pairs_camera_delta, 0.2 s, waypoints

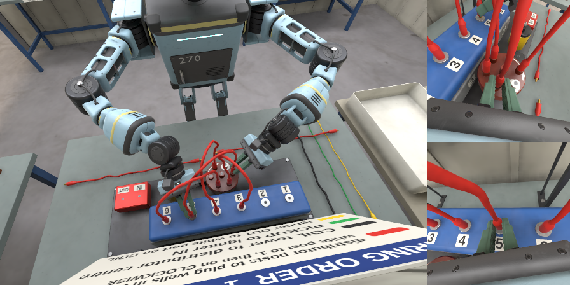R -73 213 614, 33 92 20, -91 36 -17, 14. L 75 91 695, -67 63 40, -41 -76 51, 14. Base. Camera 765, -4 -54 -84

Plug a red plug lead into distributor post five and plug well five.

R: position x=+1 y=+11 z=+15 rotation rx=+1.3 ry=-0.2 rz=+0.6 grip=-14 | L: position x=+0 y=+11 z=+15 rotation rx=+0.9 ry=+0.7 rz=-0.4 grip=-14 | base forward=+0 left=+0 turn_left=+0.0
